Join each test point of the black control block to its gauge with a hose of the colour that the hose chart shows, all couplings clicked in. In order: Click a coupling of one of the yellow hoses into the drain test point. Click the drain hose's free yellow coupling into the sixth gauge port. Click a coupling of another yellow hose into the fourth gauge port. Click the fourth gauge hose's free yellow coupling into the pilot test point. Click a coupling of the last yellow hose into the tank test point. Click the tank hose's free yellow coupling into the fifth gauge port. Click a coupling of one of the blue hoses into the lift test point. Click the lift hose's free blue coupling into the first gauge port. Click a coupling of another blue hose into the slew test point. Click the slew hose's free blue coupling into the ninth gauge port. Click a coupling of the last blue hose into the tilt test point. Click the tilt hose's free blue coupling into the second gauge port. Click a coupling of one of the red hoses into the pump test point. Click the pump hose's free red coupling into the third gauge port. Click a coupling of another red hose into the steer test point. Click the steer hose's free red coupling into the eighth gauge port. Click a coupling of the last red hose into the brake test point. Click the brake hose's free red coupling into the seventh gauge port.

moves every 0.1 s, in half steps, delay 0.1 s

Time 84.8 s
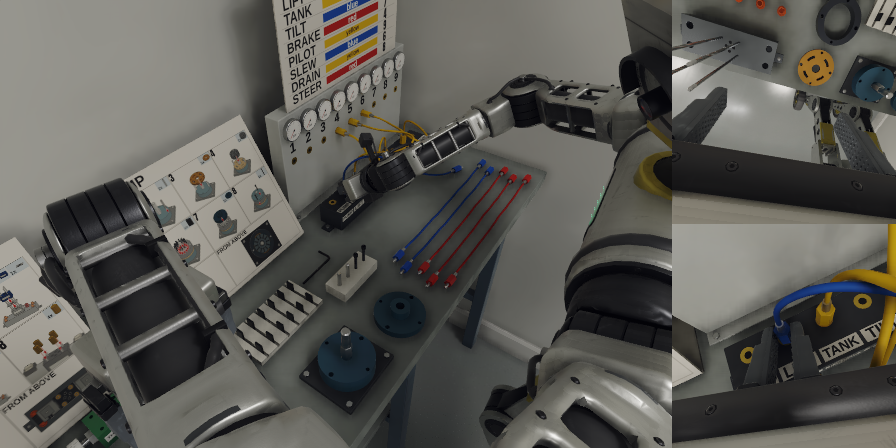C542 R496671467454564561580500561015e586611453 L455611306500600500557500582110e501556251

R501494499500500500510
R506492494500502500507
R517482480
R527470467499500499500
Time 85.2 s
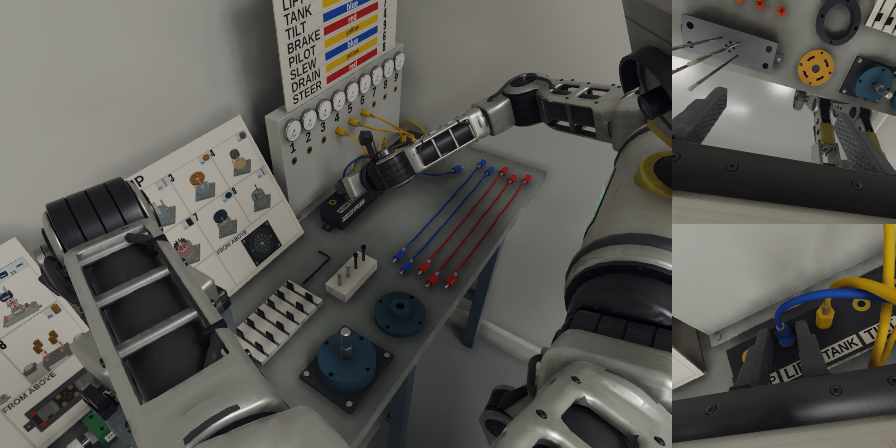C542 R496670467454564561580500560025e586610453 L455610306500600500557500582110e501556251

R535446453496500496500
R544426442491500494500
R546416439489500492500
R545412440487500490500
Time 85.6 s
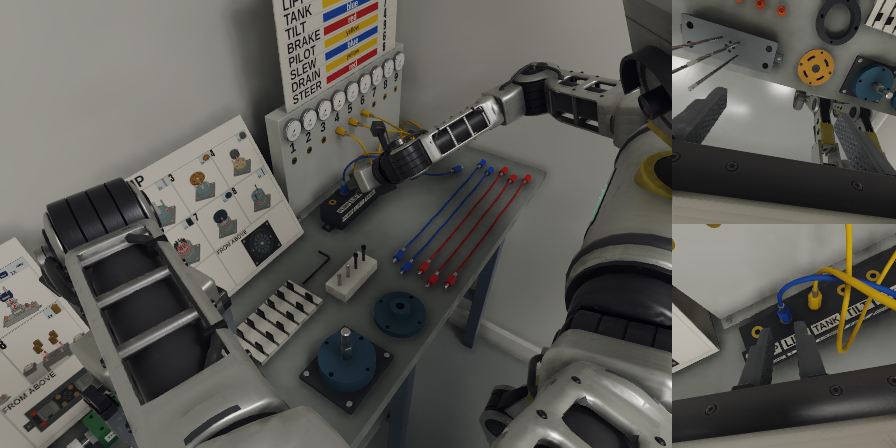C542 R503659457455567559580500560022e591605456 L455611306500600500557500582110e501556251

R544408445484500487500e506448508
R545406455480504486500
R559422477473516487500
R572446501466528489500
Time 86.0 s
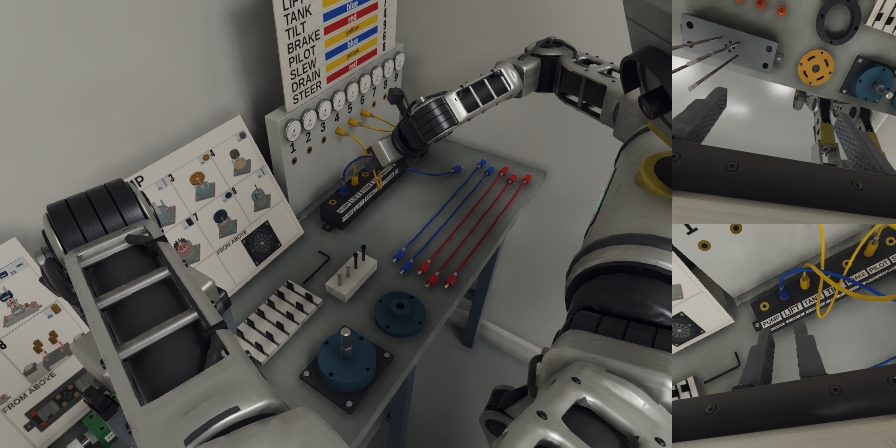C542 R513638445461577551580501559022e594595458 L455611306500600500557500582110e501556251

R579478525466538492500
R579504542469544494500
R579520551473548496500
R578524552477550494500
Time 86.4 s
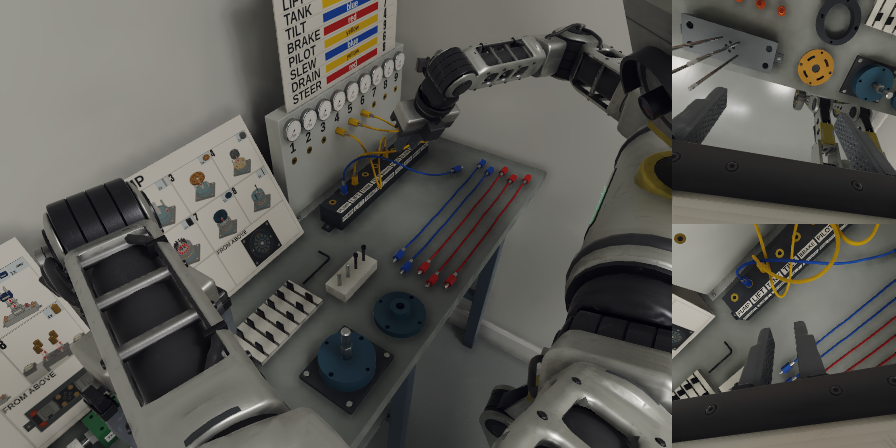C542 R530632449478589539593508536022e605592461 L455611306500600500557500582110e501556251

R578524552483552492500
R577524553487552490500
R577524553493552490500
R575522552497552489500
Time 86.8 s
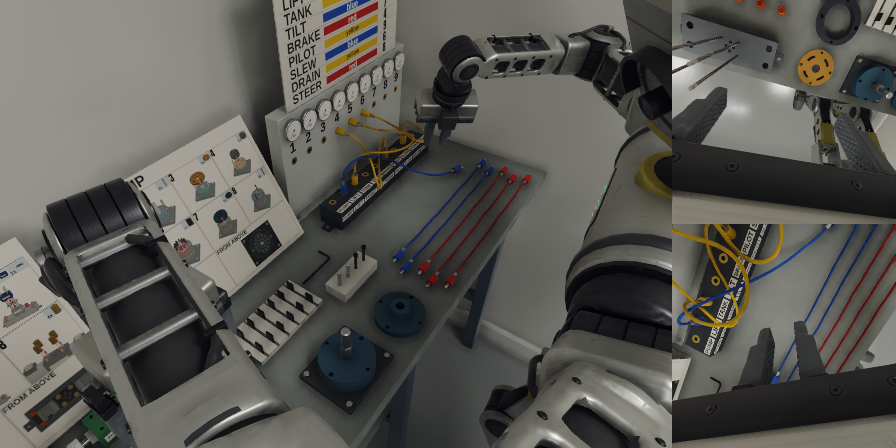C542 R547637461496595531600505497022e618593461 L455611306500600500557500582110e501556251

R577522551501550487500
R577522551506550486500e530498496
R574524551511550486500e523494497
R574524551515548484500e521504496
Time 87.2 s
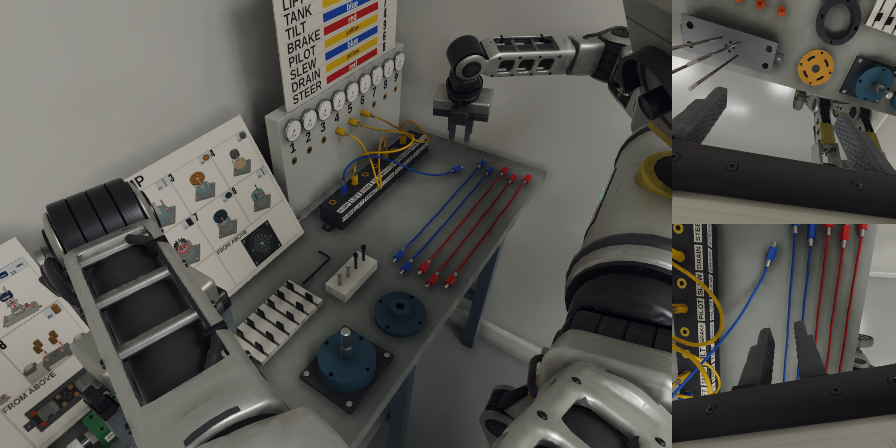C542 R563642472516594529591497459022e626594460 L455611306500600500557500582110e501556251

R572530549518546484500e518512496
R572542549521546484500e511508497
R565562545523540486500
R554580539520534489500
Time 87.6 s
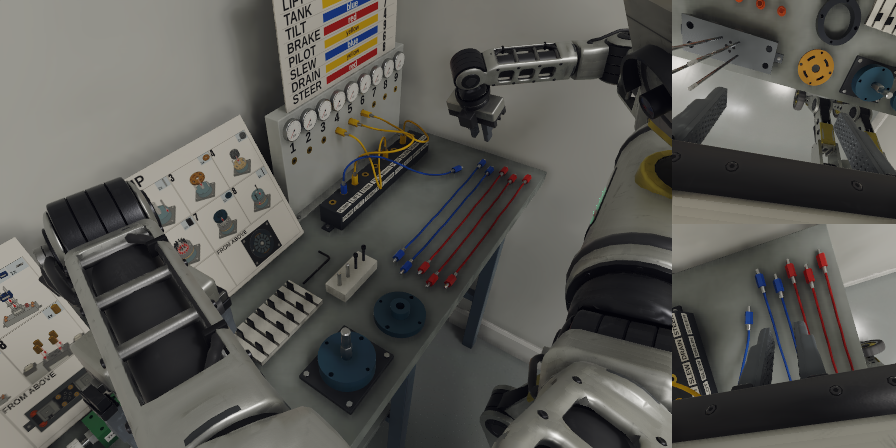C542 R580649483538587531570495429022e630595459 L455611306500600500557500582110e501556251

R524592532513520493500
R490590527506508497500
R458566534
R441536546
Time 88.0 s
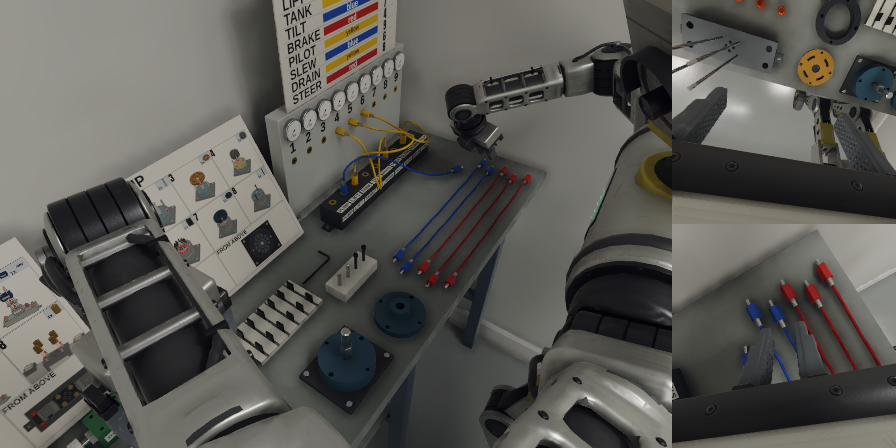C542 R585668491549581532557499418022e626601459 L455611306500600500557500582110e501556251

R437518547
R445510538
R466502523
hold
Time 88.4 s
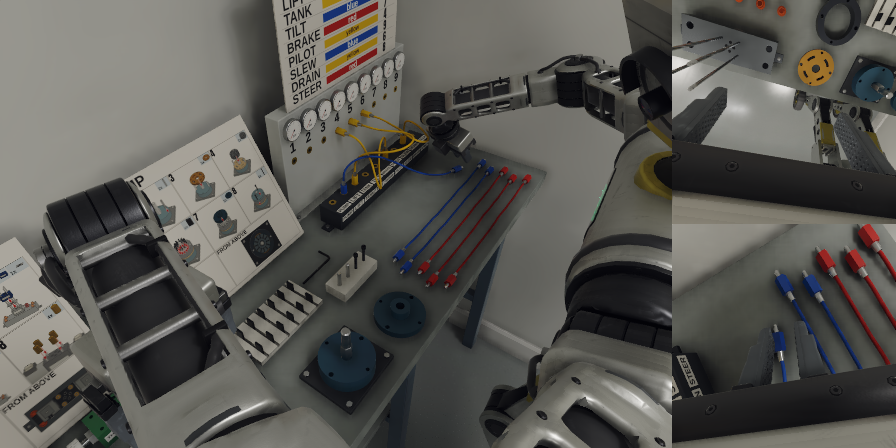C542 R573674500549581532556499417022e611606459 L455611306500600500557500582110e501556251

hold
R500500500
hold
R500504500
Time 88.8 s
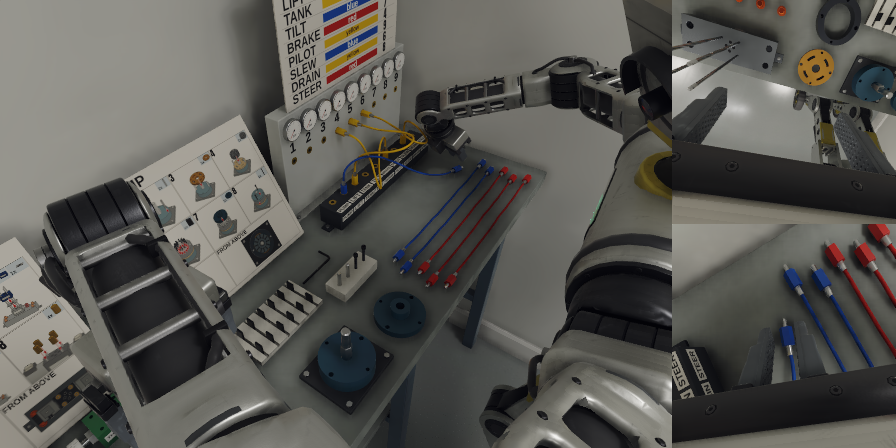C542 R572674501548581533557499418022e609606459 L455611306500600500557500582110e501556251

R499522501501500501500
R497542503
R499542501501498501500
R500532500
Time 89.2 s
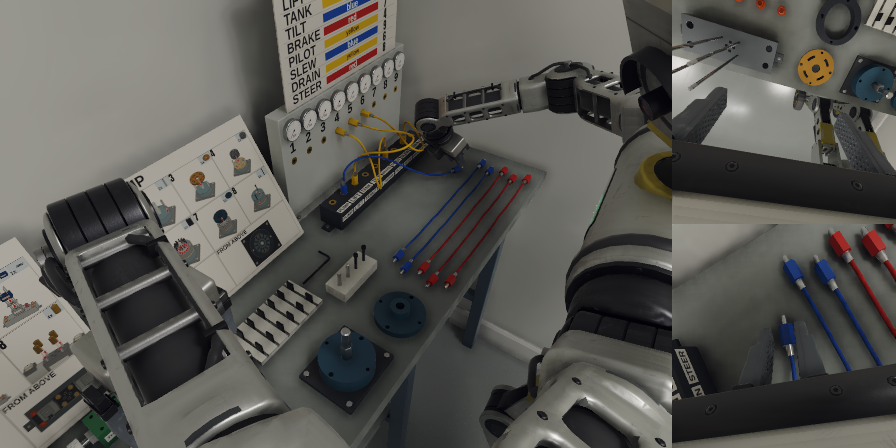C542 R571680501548581533557500418022e608608459 L455611306500600500557500582110e501556251

R500524500
R500522500
hold
hold
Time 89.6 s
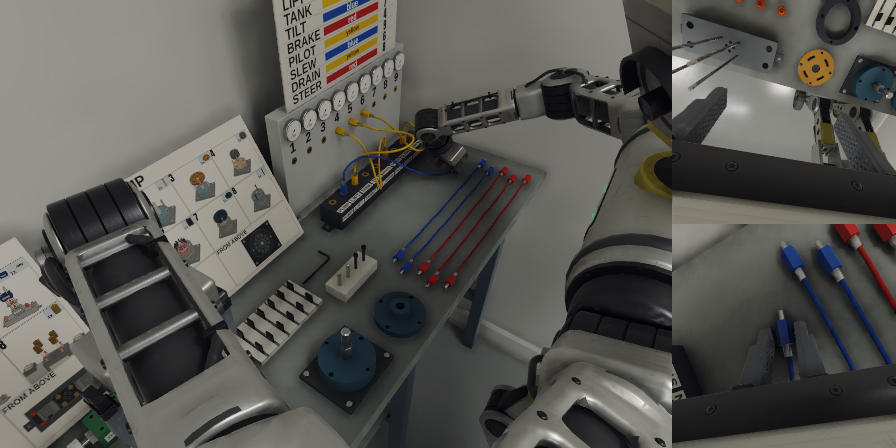C542 R571685501547581534557501418022e607611458 L455611306500600500557500582110e501556251

R500500500
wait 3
R500500500499500501478
hold
hold
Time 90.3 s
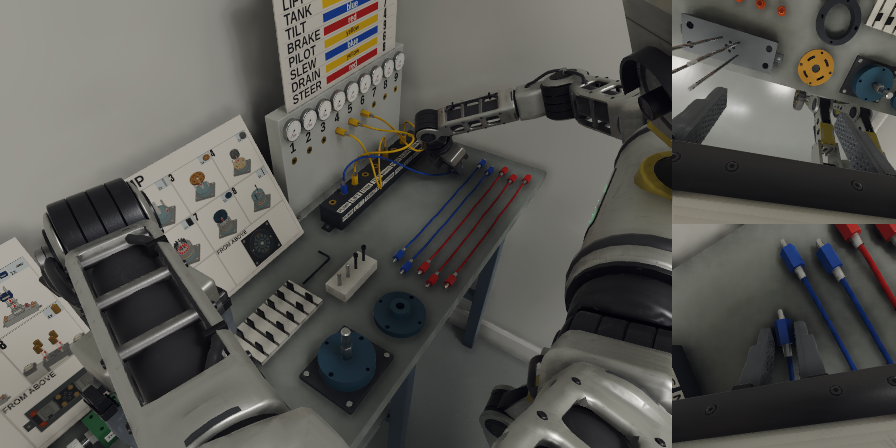C542 R571685501547582534557501418016e607611458 L455611306500600500557500582110e501556251

hold
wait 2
R503474489e510482507
R508450472
R520450438
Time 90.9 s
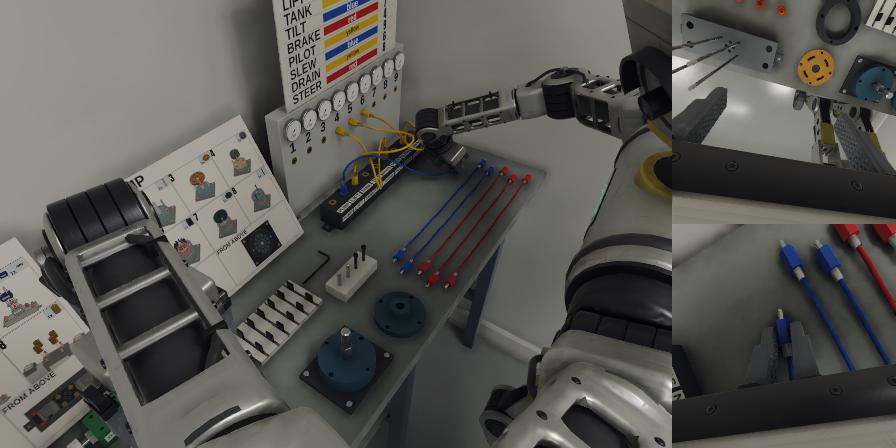C542 R572683500547582533558501418015e608610458 L455611306500600500557500582110e501556251

R528456407
R519442404494492500500
R504424419487482504500
R483404449482474507500
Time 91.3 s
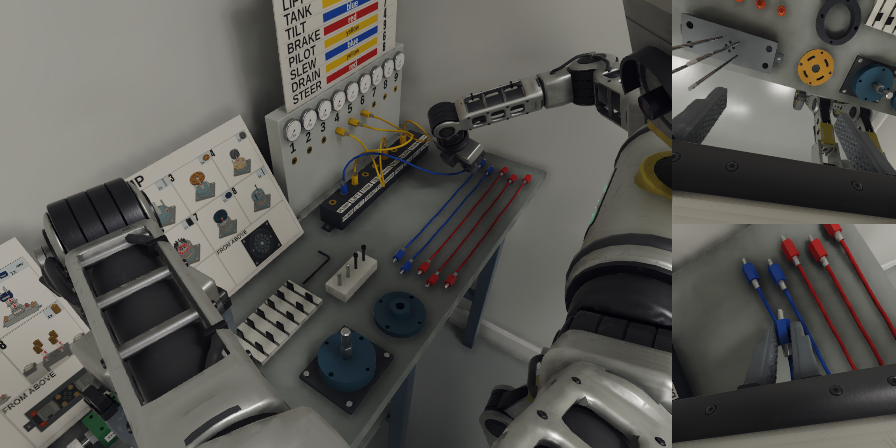C542 R576671484545583534560500420015e620604460 L455611306500600500557500582110e501556251

R466392475479464510500
R452388486479458513500
R446392486480456514500e500464503
R436402482483452511500e484468504
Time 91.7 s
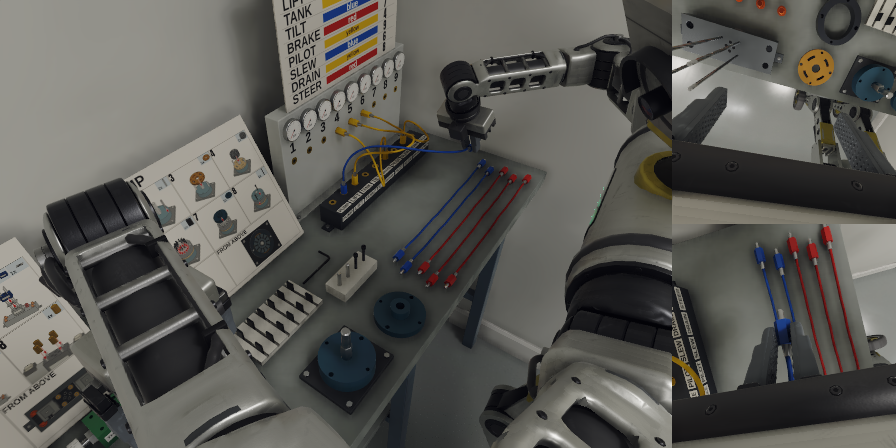C542 R569649476530590531578496438015e625596460 L455611306500600500557500582110e501556251

R424416478486448511500e466472506
R411438471490446510500
R401458464494446511500
R394478457499446510500
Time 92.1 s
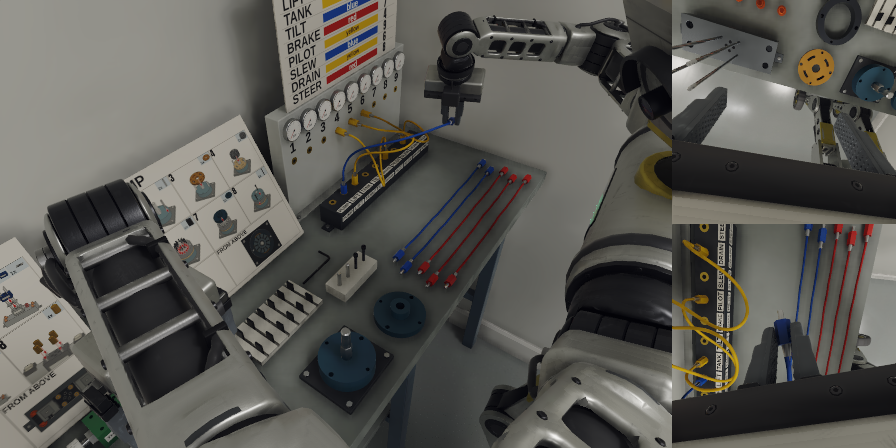C542 R553630471510595529596498473015e618590461 L455611306500600500557500582110e501556251

R389492455501446507500
R387498455504448507500
R385498454506448508500
R387498452509446508500
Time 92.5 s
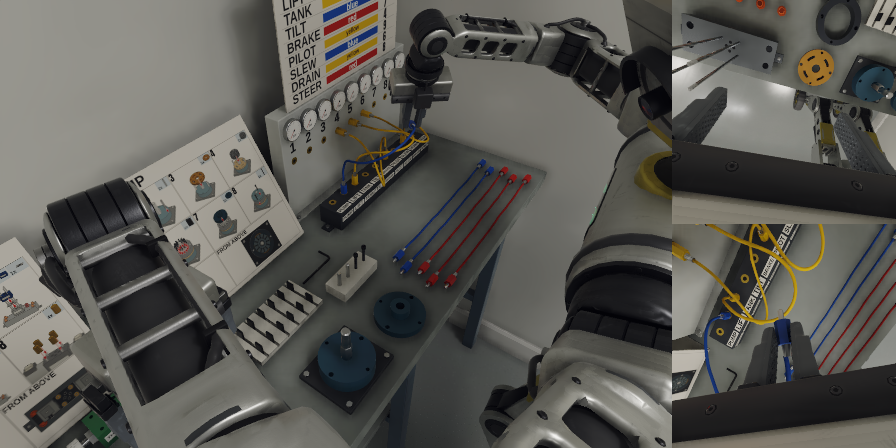C542 R529627461493595530599503513015e602590460 L455611306500600500557500582110e501556251

R388500454511448508500e426496481
R387504458516448510500e429496475
R388512465520450511500e436500473
R395536486524454513500
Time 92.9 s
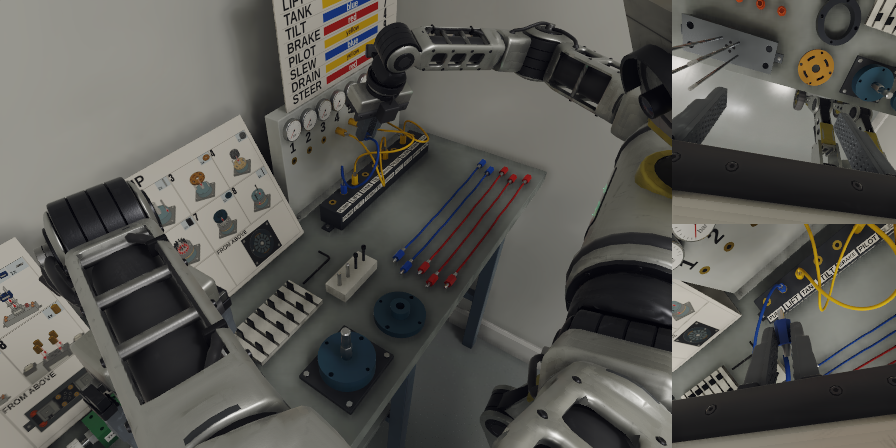C542 R504627451475592531586506551015e586589455 L455611306500600500557500582110e501556251

R404560509524460515500
R421580531524468515500
R437584541523476517500
R453566538514486511500
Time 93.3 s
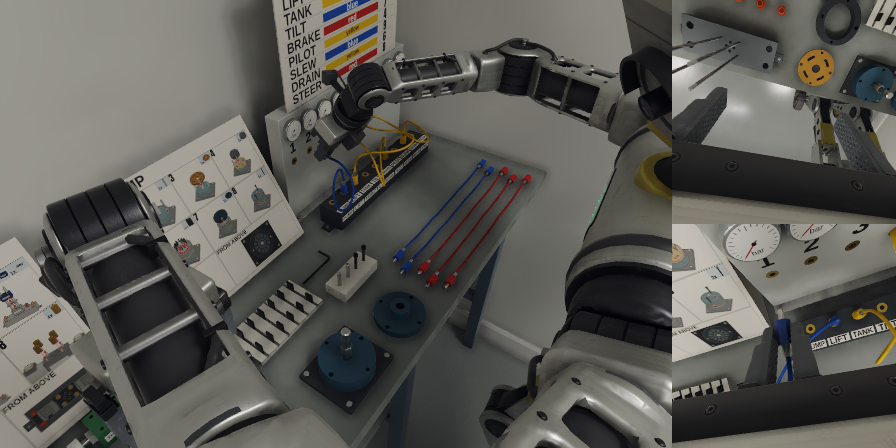C542 R483639452457583536566502575015e577595451 L455611306500600500557500582110e501556251

R468540530506494506500
R483520517503498503500
R496508507
hold
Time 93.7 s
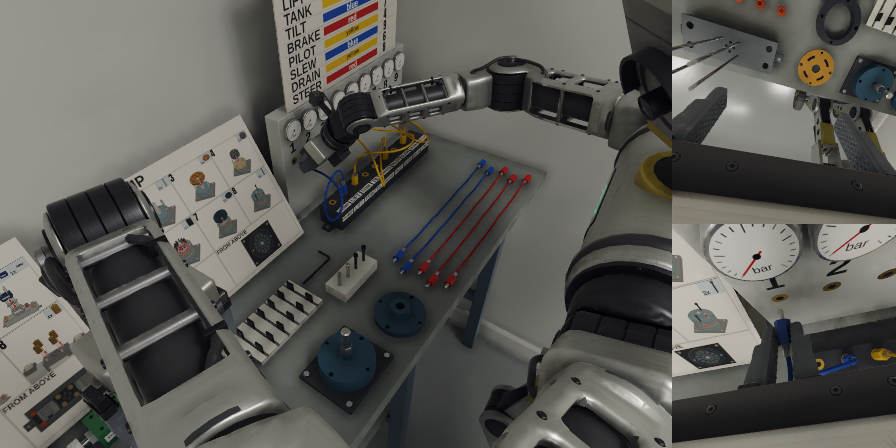C542 R475649458450578538560500580015e574601449 L455611306500600500557500582110e501556251

hold
hold
hold
R494498506
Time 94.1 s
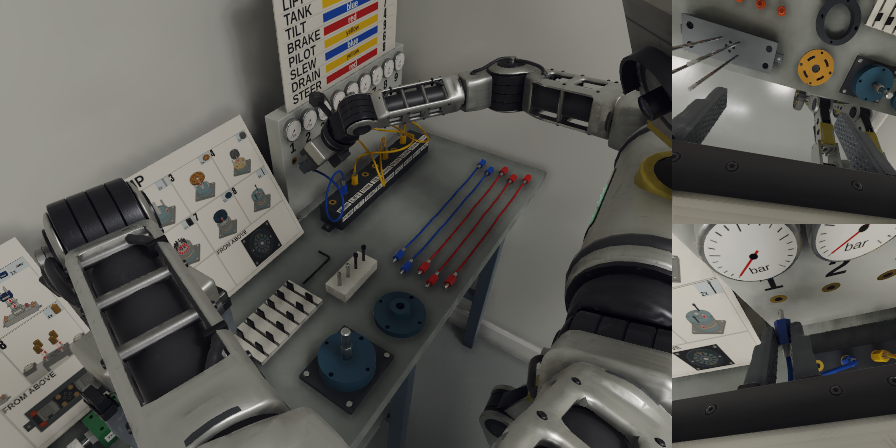C542 R476649458450577539561500580015e574601449 L455611306500600500557500582110e501556251

R490496510
R487496510
R487498510
R487498513501500501500
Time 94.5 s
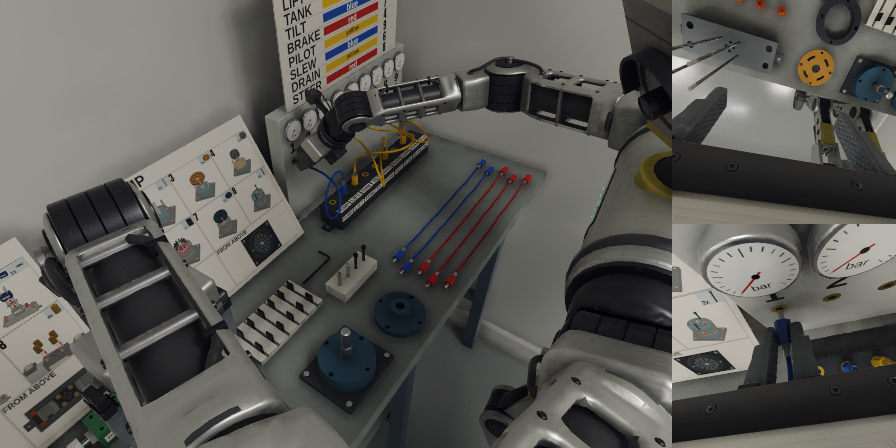C542 R473648460450577539561500580015e573601448 L455611306500600500557500582110e501556251

R487498516503500503500
R485496518504500504500
R482494524504502504500
R479492530504502507500
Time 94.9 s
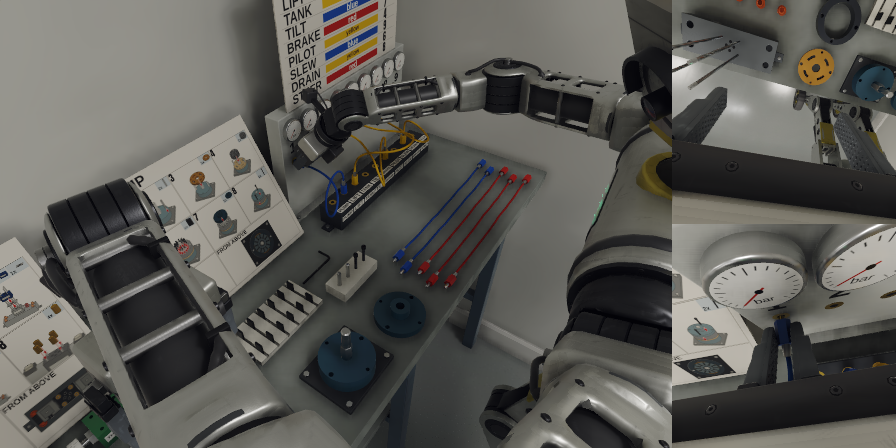C542 R472648461450577538560499580015e571601447 L456610306500600500557500582110e501556251

R476492533
R478492531507504507500
R482492527
R487494518506502506500
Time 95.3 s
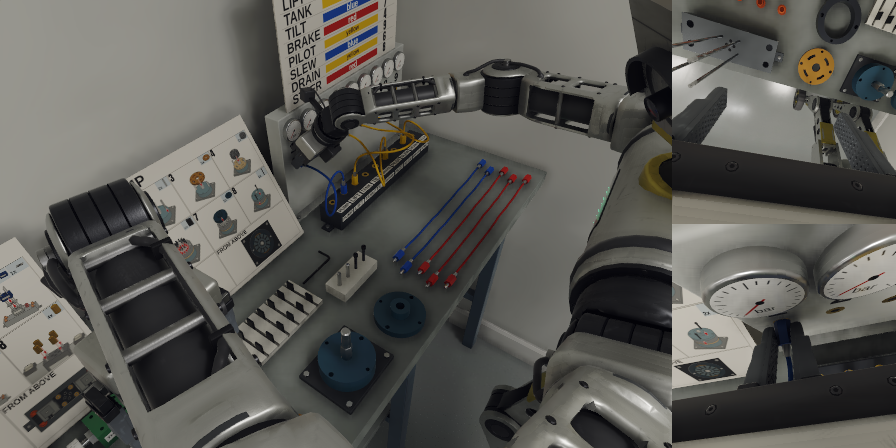C542 R471648462450578538561500579015e570601445 L456610305500600500557500582110e501556251

R493496510503500503500
R497498503
R501500499501498501500
hold
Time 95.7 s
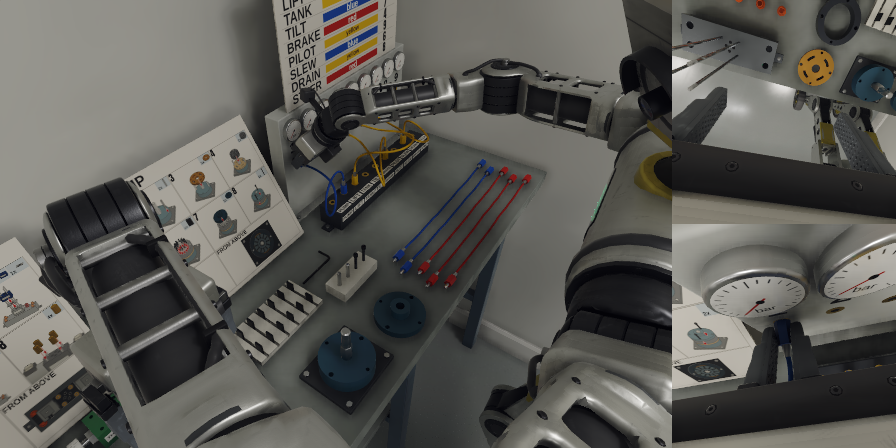C542 R471648462450577539561499580015e570601446 L455611306500600500557500582110e501556251

R500500497500500500500
hold
hold
R503498497500500500510
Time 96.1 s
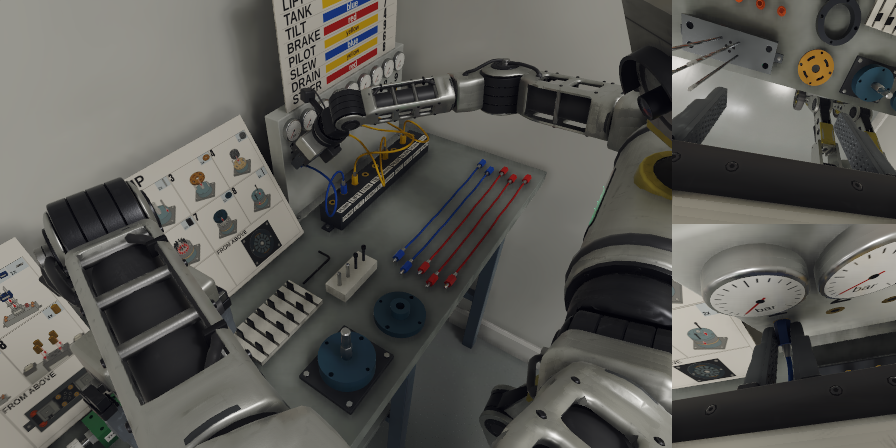C542 R471648462450577539560499580015e570601446 L455611306500600500557500582110e501556251

R507490496500500500507
R518472487
R530454479499504499500
R547434470492516497500
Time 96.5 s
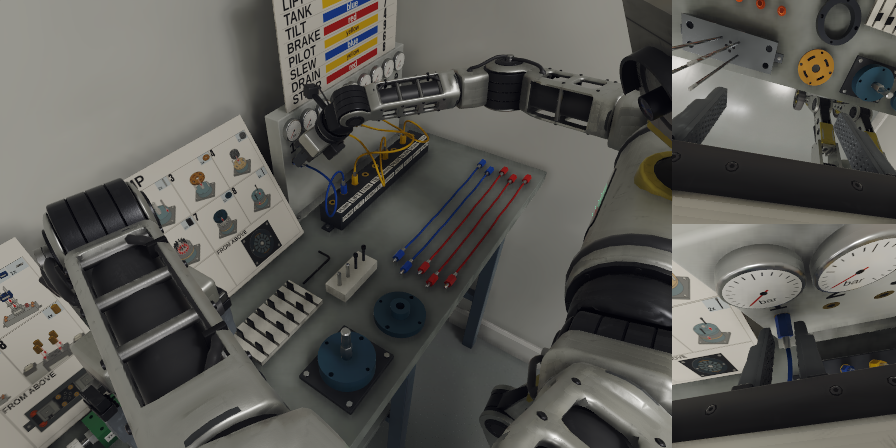C542 R474644460450577539561499579022e572600447 L455611306500600500557500582110e501556251

R562420466484530493500e518452515
R583428484479540490500
R598446507477544489500
R608470533476544487500
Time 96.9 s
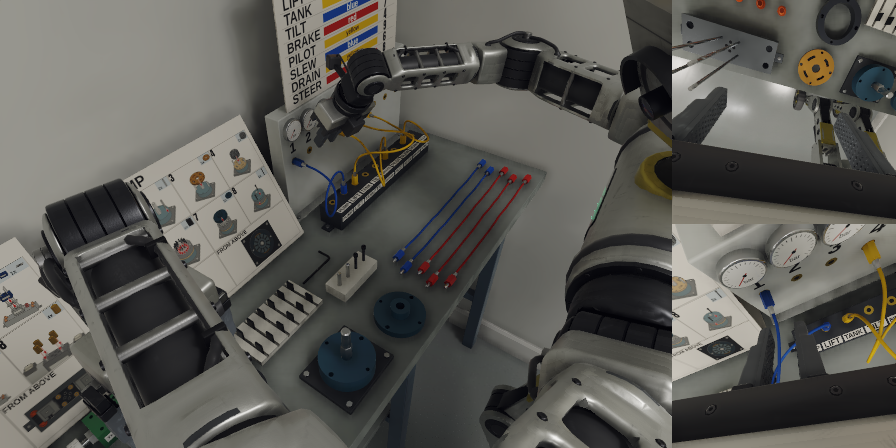C542 R489629455463584539578505563022e577591451 L455611306500600500557500582110e501556251

R611490548476540487500
R611500556477538489500
R609502560480538489500
R609502560484538487500
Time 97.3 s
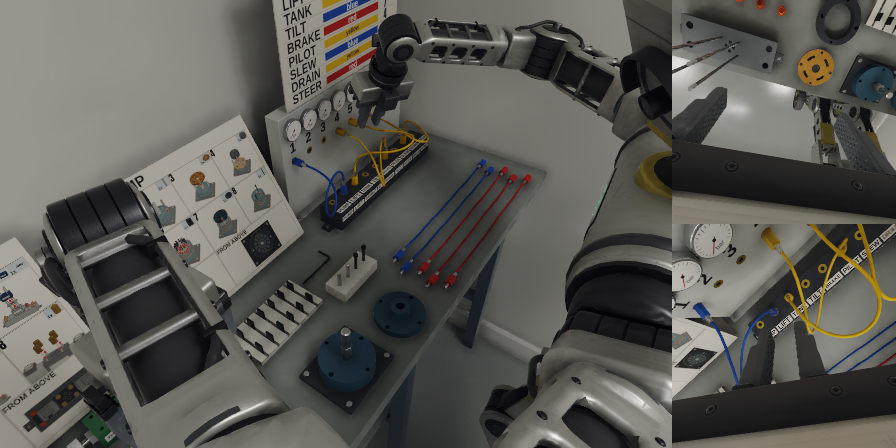C542 R513626465481592533593506536022e591590457 L455611306500600500557500582110e501556251

R609504560489536489500
R608504559494532489500
R608504559499528490500e574496508
R608502559504526493500e579496502
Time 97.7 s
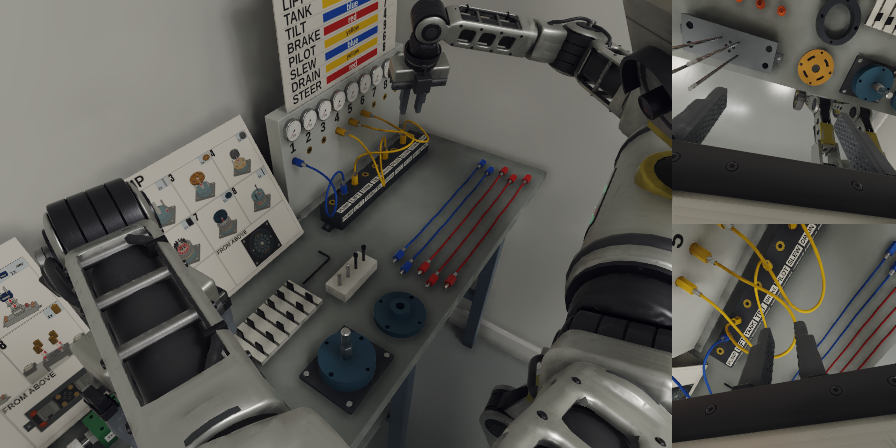C542 R536627478496596529599501511022e607590461 L455611306500600500557500582110e501556251

R608502559508524494500e579496497
R608502559514520494500
R606504558516518496500
R606514558517520494500
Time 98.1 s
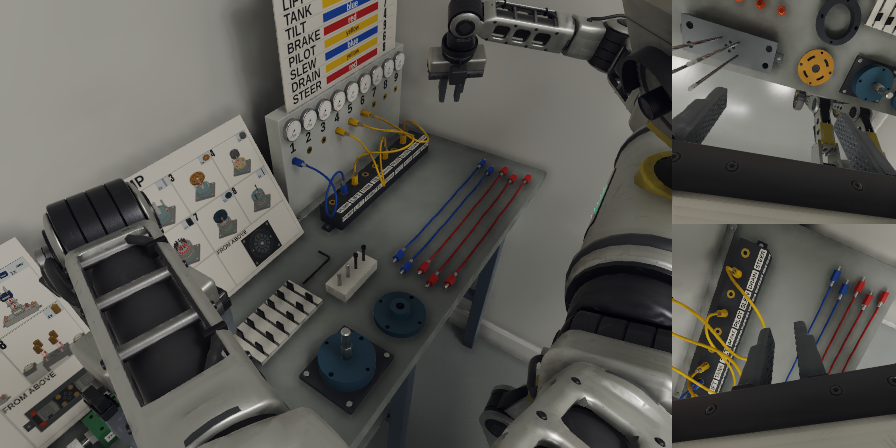C542 R560628491505593537600497494022e625590460 L455611306500600500557500582110e501556251

R602526556518524496500
R592550549518530496500
R579574542520534494500
R558596532520538494500
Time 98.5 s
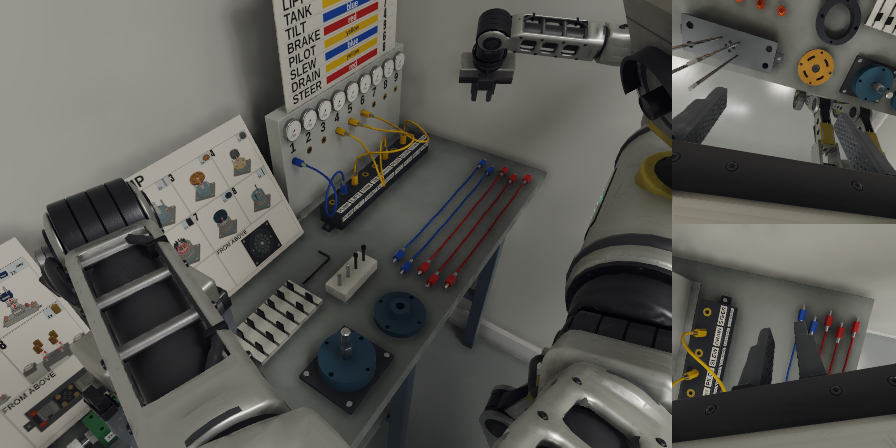C542 R581636502517587546596495474022e640591456 L455611306500600500557500582110e501556251

R537610520518540496500
R521616510517540497500
R513614504517536497500e451534513
R507600501513524499500e456526510
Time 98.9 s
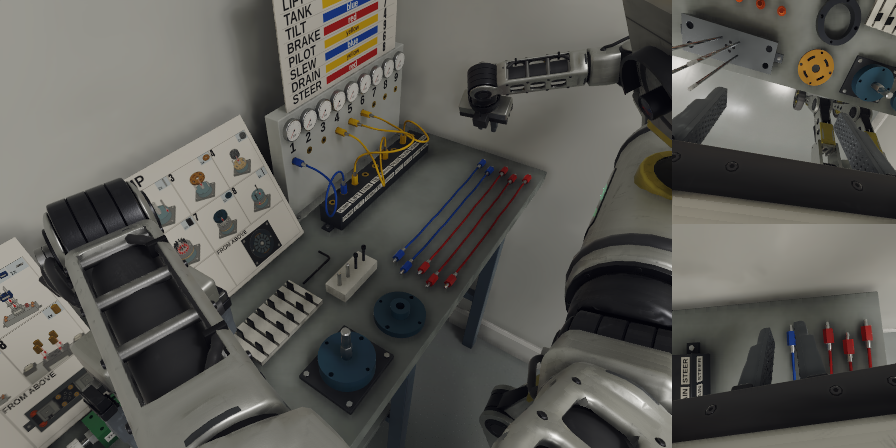C542 R589660507534580550584498446022e638596457 L455611306500600500557500582110e501556251

R503578500507514499500e466522506
R501544499e482520501
Re499510499
R500500500
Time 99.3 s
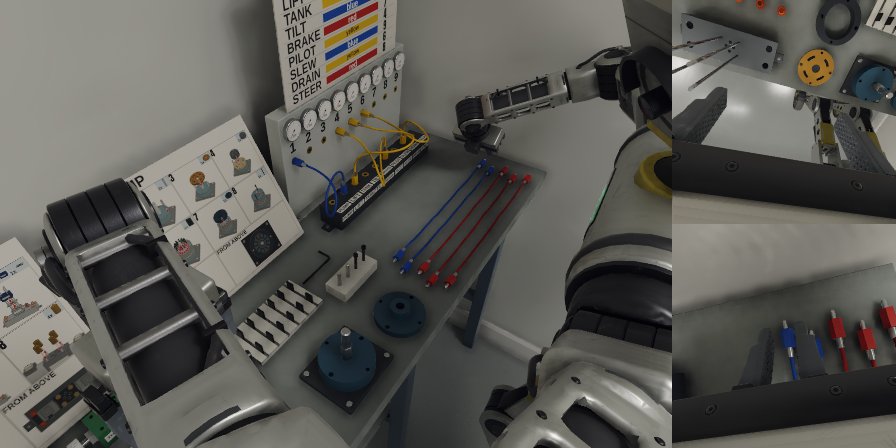C542 R590674507540577550579500438022e630602458 L455611306500600500557500582110e501556251

hold
R500502500
R499522501
R499542501
R499542501
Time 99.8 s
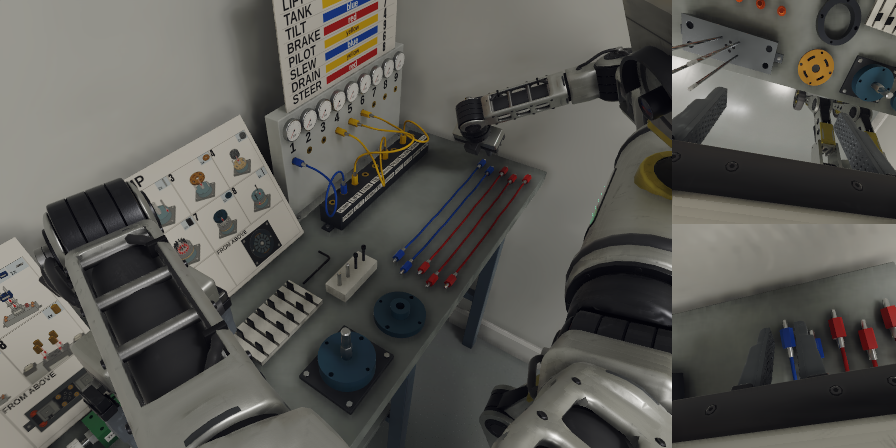C542 R590676507540577550579500439022e630603458 L455611306500600500557500582110e501556251

R500532500501500501500
R500524500
R500520500
R499512501
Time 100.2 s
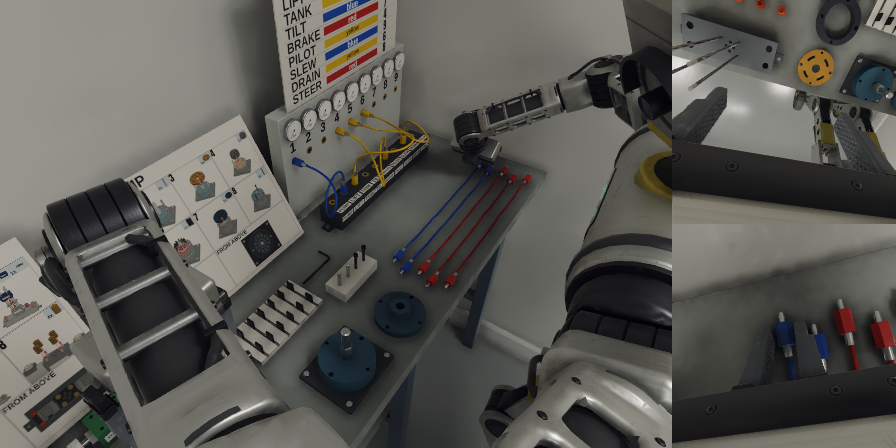C542 R590683507539577551579500439022e627606458 L455611306500600500557500582110e501556251

hold
hold
R500498500500500500478
hold
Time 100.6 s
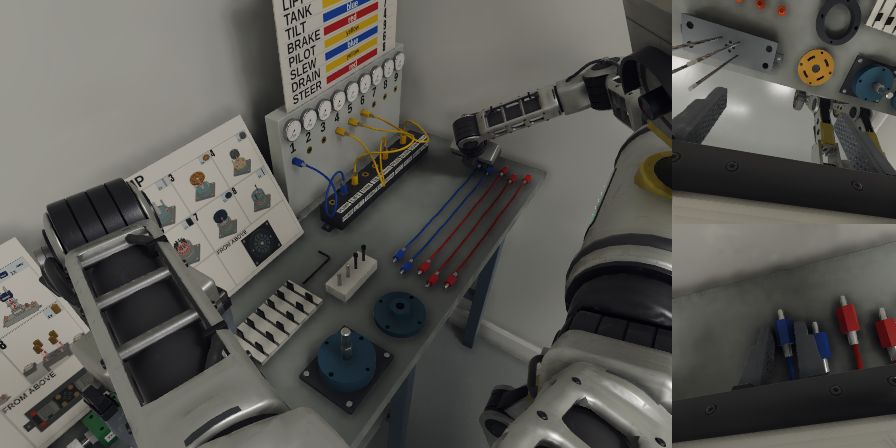C542 R590685507539577551579500439022e627607458 L455611306500600500557500582110e501556251

hold
R500500500
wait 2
R503470497501500501500
R501438493501504507500
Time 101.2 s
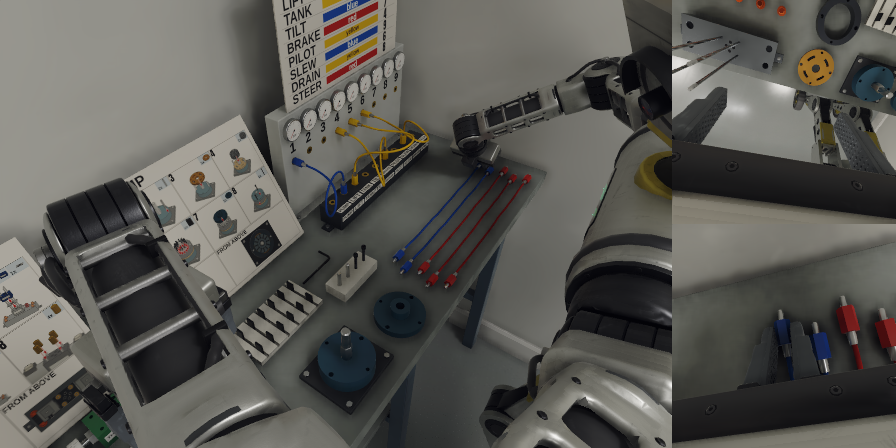C542 R590684507539577551579500439015e627606458 L455611306500600500557500582110e501556251

R491424483500514525500
R481430470497524542500
R466450463493530550500
R452474463490534550500
